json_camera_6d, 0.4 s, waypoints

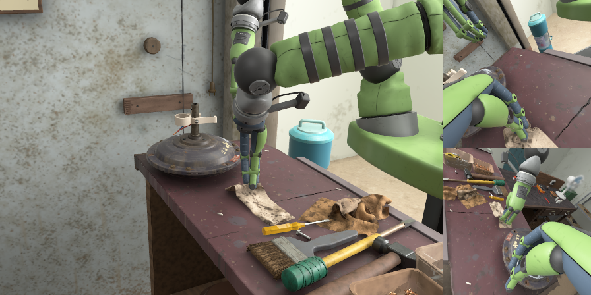R 53 -119 1085, 1 90 44, -31 43 -85, 15, tips 15 26 146, 23 56 144, 6 56 144. L 60 64 910, 0 96 27, 12 27 -95, 0, tips 14 -30 146, 23 -44 144, 6 -43 145. Camera 430, 2 -93 -37
{"right": {"position": [0.053, -0.119, 1.085], "rotation": [0.951, 0.128, -0.281, -0.309, 0.426, -0.850], "gripper": 0.015, "thumb": [0.015, 0.026, 0.146], "index": [0.023, 0.056, 0.144], "middle": [0.006, 0.056, 0.144]}, "left": {"position": [0.060, 0.064, 0.910], "rotation": [0.993, -0.030, 0.116, 0.119, 0.273, -0.954], "gripper": 0.000, "thumb": [0.014, -0.030, 0.146], "index": [0.023, -0.044, 0.144], "middle": [0.006, -0.043, 0.145]}}

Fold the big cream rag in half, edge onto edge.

{"right": {"position": [0.052, -0.119, 1.084], "rotation": [0.949, 0.127, -0.288, -0.314, 0.429, -0.847], "gripper": 0.016, "thumb": [0.015, 0.026, 0.147], "index": [0.023, 0.056, 0.144], "middle": [0.007, 0.056, 0.144]}, "left": {"position": [0.062, 0.052, 0.900], "rotation": [0.993, -0.030, 0.116, 0.119, 0.273, -0.954], "gripper": 0.000, "thumb": [0.016, -0.039, 0.146], "index": [0.022, -0.039, 0.141], "middle": [0.006, -0.038, 0.142]}}
